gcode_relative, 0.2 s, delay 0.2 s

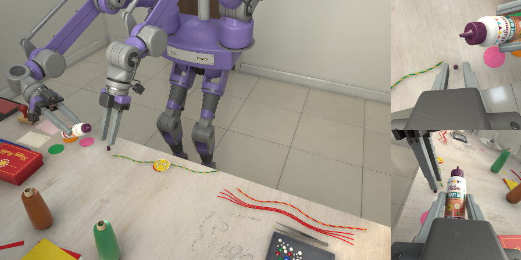R 710 -31 73, 17 92 -35, 97 -9 23, 34. L 675 50 40, 43 -7 -90, -17 -99 0, 24. Camera 1184 557 598, -72 -33 -61, -42 91 1

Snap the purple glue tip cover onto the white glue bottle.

T1 G91 G1 X0.0 Y0.0 Z0.0 A0.0 B0.0 C0.0 S28.4
T2 G91 G1 X-0.6 Y0.8 Z-11.0
